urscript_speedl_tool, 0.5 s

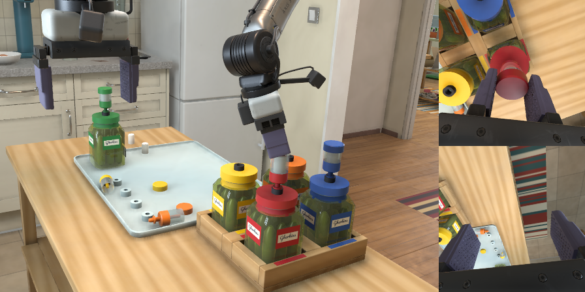R -162 139 607, 0 100 0, -87 0 -49, 94. L 116 272 828, 34 94 -1, -2 0 -100, 39. Base. Camera 1330, 1 32 95, 100 -4 0

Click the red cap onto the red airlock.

speedl(in_tool([0.000, 0.000, 0.000, 0.00, 0.00, 0.00]), a=5) # right
rq_move(0) # right
speedl(in_tool([0.008, 0.000, 0.014, 0.00, -0.56, 0.00]), a=5) # left
rq_move(251) # left
set_base([0.000, 0.000, 0.000])
